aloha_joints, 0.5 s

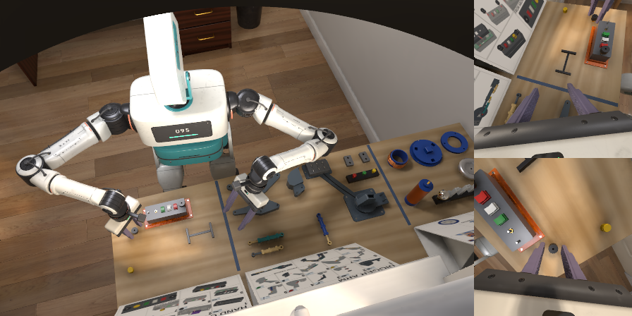R joints 94 57 -92 121 -88 90 10, 385 -231 785, 0 0 -100, 81 -59 0, 43. L joints 64 58 -50 128 -93 82 6, 416 141 851, 25 -43 -87, -86 -51 0, 75. Torso joints 205. Base. Camera 877 108 2062, -50 5 -86, 13 99 -2
[1.115, 1.012, -0.870, 2.233, -1.626, 1.435, 0.097, 0.59, 1.641, 0.996, -1.605, 2.113, -1.528, 1.574, 0.176, 0.33, 0.205, 0.000, 0.000, 0.000]

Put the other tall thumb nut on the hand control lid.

[1.115, 1.012, -0.870, 2.233, -1.626, 1.435, 0.097, 0.59, 1.641, 0.997, -1.605, 2.113, -1.528, 1.574, 0.176, 0.00, 0.205, 0.000, 0.000, 0.000]
